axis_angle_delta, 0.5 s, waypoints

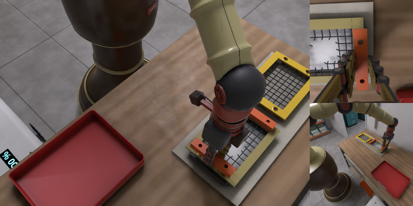R 679 -462 888, 0 0 -100, -19 -98 0, 23. Base. Camera 720 -803 1580, -30 47 -83, 85 53 0

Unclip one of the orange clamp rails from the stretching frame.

position: -1.5 -7.9 -2.7; rotation: 0.88 0.46 -0.10 0.2; gripper: 0.0
base: 0.0 0.0 0.0
